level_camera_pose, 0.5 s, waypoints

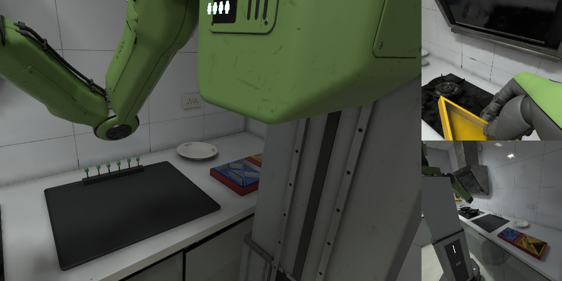R -433 149 314, -33 89 -31, -80 -9 59, 0, tips 15 41 124, 24 53 125, 6 54 125, -10 43 56. Base. Camera 550, 2 36 93, 100 -6 0
R392537328467589469420491559000t500500500i500500500m500500500r500500500 B500500500

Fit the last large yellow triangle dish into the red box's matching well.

Rt502520492i498490496m500492496 B424500498
